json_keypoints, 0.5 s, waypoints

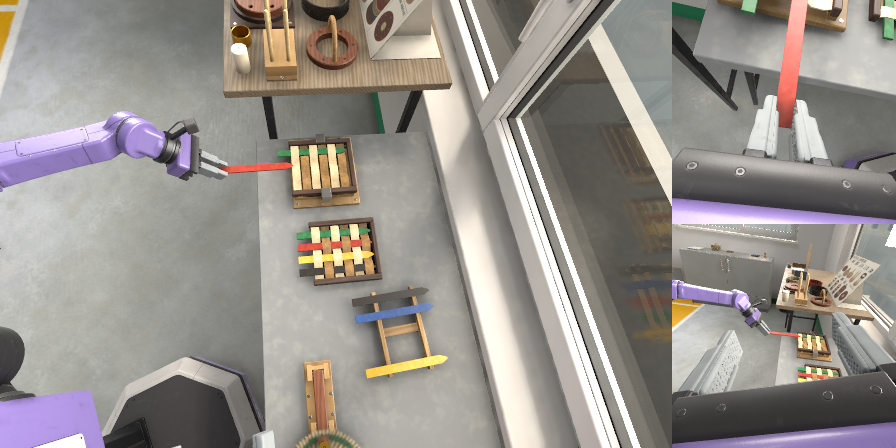R 371 -3 436, 30 95 -7, 92 -27 30, 94. L 482 531 77, 62 -23 -75, -34 -94 1, 17. Camera 491 31 851, 22 30 -93, 89 -45 7
{"right": {"points": [334.9, -117.3, 444.5, 318.4, 12.0, 419.2, 422.9, -18.3, 453.0]}, "left": {"points": [407.3, 558.7, 166.8, 475.7, 513.6, 77.3, 488.2, 548.2, 77.0]}}

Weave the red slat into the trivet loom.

{"right": {"points": [334.9, -117.2, 444.6, 318.2, 12.1, 419.2, 422.8, -18.0, 453.1]}, "left": {"points": [401.7, 597.3, 128.6, 473.2, 560.0, 39.1, 480.2, 578.8, 39.1]}}
